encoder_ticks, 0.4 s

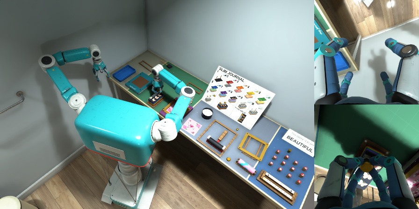R joints 82 27 -64 78 80 -95 -165, 511 -63 71, 1 0 -100, -65 -76 0, 17, tips 0 -16 121, 16 0 121, 0 14 120, -15 0 121. L joints 112 87 -95 114 -67 86 -134, 405 344 208, -1 0 -100, -100 0 1, 93, tips 0 53 123, 53 0 124, 0 -53 123, -54 0 123. Torso joints 368. Base. Camera -485 -414 1194, 60 21 -77, 33 -94 -1
2981,2353,1325,2932,2963,962,175,17,0,-16,121,16,0,121,0,14,120,-15,0,121,3317,3040,961,3343,1284,3030,520,93,0,53,123,53,0,124,0,-53,123,-54,0,123,368,0,0,2048

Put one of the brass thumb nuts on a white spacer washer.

2978,2351,1323,2932,2960,966,175,2,1,3,109,-11,-2,102,3,-12,102,10,-2,104,3317,3040,961,3344,1284,3030,520,93,0,54,123,54,0,124,0,-53,123,-54,0,123,368,0,0,2048
